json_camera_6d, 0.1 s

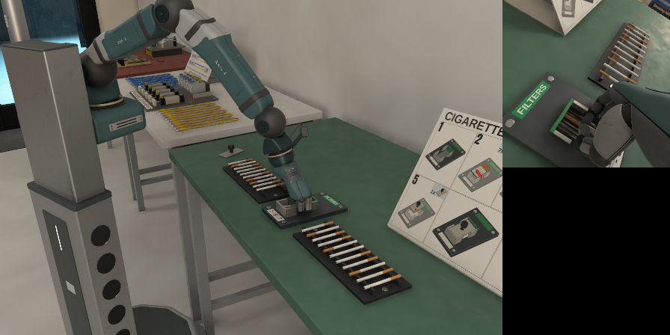R 125 100 1232, 11 65 75, 38 67 -64, 0, tips 18 37 106, 19 53 108, 6 43 68. Base. Camera 590, -6 -92 -38
{"arm": {"position": [0.125, 0.100, 1.232], "rotation": [0.917, -0.356, 0.178, 0.383, 0.669, -0.637], "gripper": 0.000, "thumb": [0.018, 0.037, 0.106], "index": [0.019, 0.053, 0.108], "middle": [0.006, 0.043, 0.068]}, "base": [0.000, 0.000, 0.000]}

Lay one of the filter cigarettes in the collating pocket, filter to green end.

{"arm": {"position": [0.124, 0.101, 1.233], "rotation": [0.918, -0.356, 0.174, 0.381, 0.670, -0.637], "gripper": 0.000, "thumb": [0.018, 0.033, 0.106], "index": [0.019, 0.056, 0.108], "middle": [0.006, 0.044, 0.068]}, "base": [0.000, 0.000, 0.000]}
